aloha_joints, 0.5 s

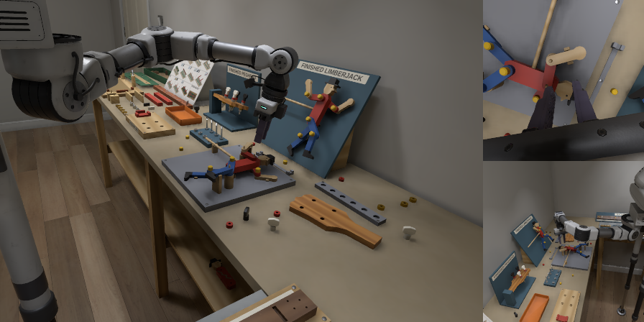R joints -33 102 92 97 79 99 1, 730 -100 117, -9 18 -98, 90 44 0, 26. Torso joints 637. Base. Camera 122 -712 440, 60 68 -43, 77 -64 5
[-0.578, 1.772, 1.601, 1.684, 1.382, 1.723, 0.021, 0.24, 0.637, 0.000, 0.000, 0.000]

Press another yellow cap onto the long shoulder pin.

[-0.540, 1.800, 1.637, 1.663, 1.561, 1.664, 0.827, 0.24, 0.637, 0.000, 0.000, 0.000]
